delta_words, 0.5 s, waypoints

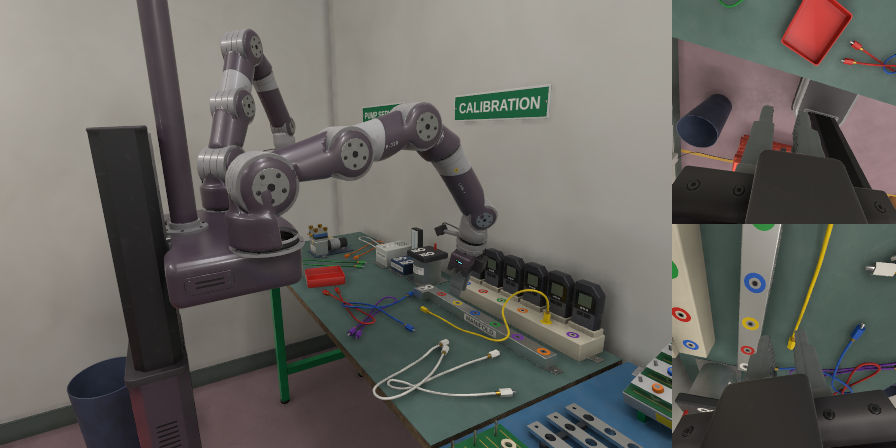R 296 426 931, -10 95 28, -66 15 -74, 23. L -167 226 1276, 1 100 0, 51 0 -86, 23. Base. Camera 533, -1 25 97, 100 5 0

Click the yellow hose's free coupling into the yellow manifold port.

R left 55 down 43 away 51 tipaway 7 cw 15 tipleft 19 L right 0
